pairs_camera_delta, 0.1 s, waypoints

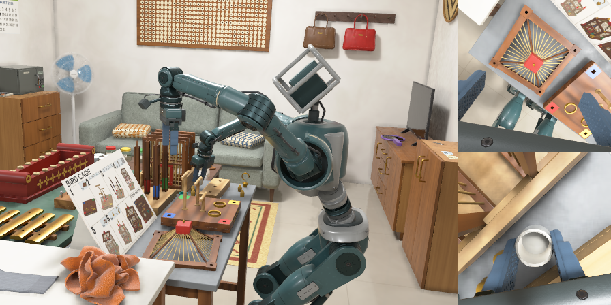R -142 123 2143, -23 89 38, 65 -15 74, 37. L -182 -21 1414, -5 97 24, -32 -24 92, 110. Base. Camera 689, 5 -97 -24

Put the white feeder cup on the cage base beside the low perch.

R: position x=+16 y=-58 z=-75 rotation rx=+0.2 ry=-4.8 rz=-1.3 grip=-10 | L: position x=+0 y=+0 z=+0 rotation rx=+0.1 ry=+0.8 rz=+0.2 | base forward=+0 left=+0 turn_left=+0.0
